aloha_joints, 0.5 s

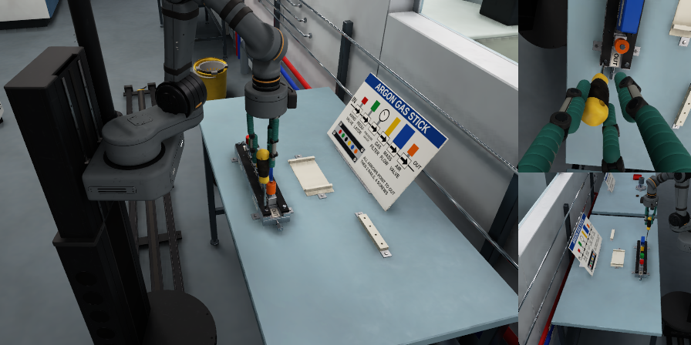R joints -44 69 0 128 -16 61 -16, 392 9 222, 0 0 -100, 42 91 0, 37. Torso joints 788. Base. Camera 384 -911 846, -1 81 -59, 100 1 0
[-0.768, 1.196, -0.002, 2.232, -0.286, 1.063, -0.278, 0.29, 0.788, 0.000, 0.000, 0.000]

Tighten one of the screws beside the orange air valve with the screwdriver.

[-0.626, 1.021, -0.071, 2.310, -0.287, 1.051, -1.419, 0.22, 0.788, 0.000, 0.000, 0.000]
